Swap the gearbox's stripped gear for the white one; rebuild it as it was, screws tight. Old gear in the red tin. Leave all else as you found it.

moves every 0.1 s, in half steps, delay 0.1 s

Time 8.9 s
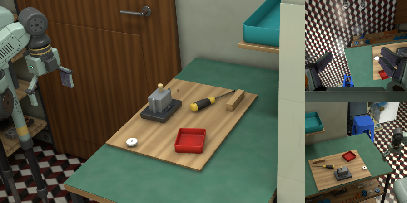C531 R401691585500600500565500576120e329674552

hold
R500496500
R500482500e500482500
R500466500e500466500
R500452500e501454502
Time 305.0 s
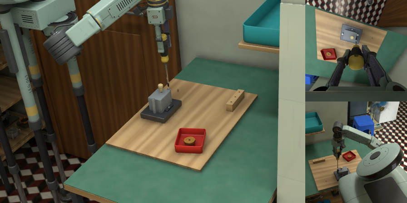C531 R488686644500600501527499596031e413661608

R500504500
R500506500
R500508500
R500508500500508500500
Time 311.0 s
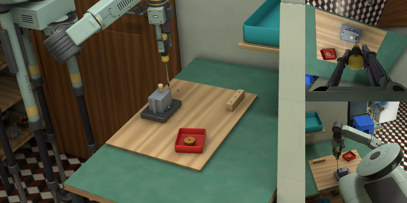C531 R488686644500600500527500596031e413660608

hold
R500504500e494496501
R500508500
R497510499
R500508500500508500500
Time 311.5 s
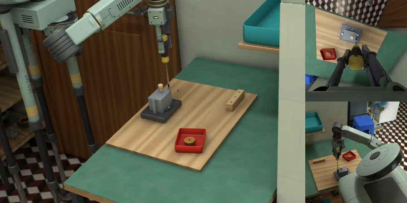C531 R488687644500600500527500596031e412660608

R501506502500550500500
R502506503500594500500
R503508505500620500500
R505508504500624500500e481462515
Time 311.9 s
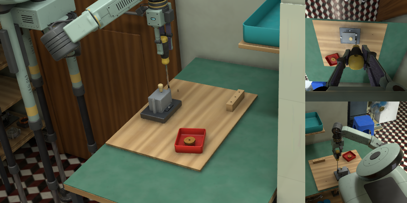C531 R488688645500600500557500582031e410657609

R503508501502626499500e495484507
R504508500502622499500e501498502
R507508496503624501500e506506499
R507508496503624501500e508506498
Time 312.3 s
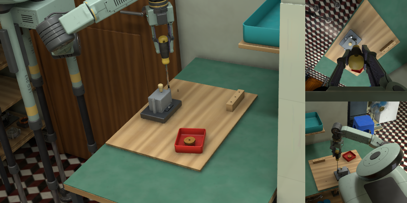C531 R489688645501600500600499507031e408652612

R506508499500626500500e502502499
R503508498500624500500e502502499
R503508498500624500500e503508496
R502508495502624499500e500508496
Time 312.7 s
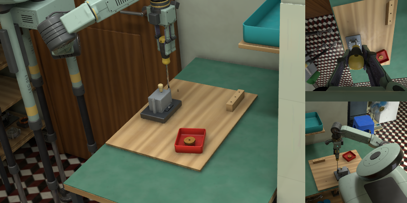C531 R490688645500600500568500426031e409651612

R502508495502622499500e497502499
R499508494502628499500e498506497
R501508497500624500500e500506496
R501506497500624500500e496502497
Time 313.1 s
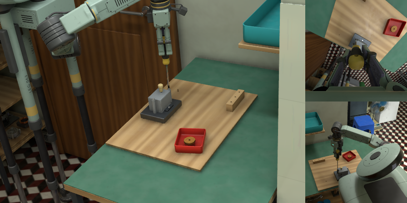C531 R490688643500600500485500401031e409652612

R499506498500622500500e496504497
R497506495502626499500e490500499
R495506496502626499500e488498500
R496506497502626499500e492502498
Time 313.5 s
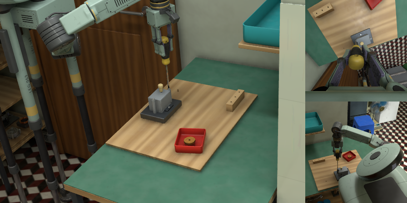C531 R489688643500600500414500449031e408652612

R496506500500626500500e496504497
R497506502500618500500e495500498
R498506501500574500500
hold
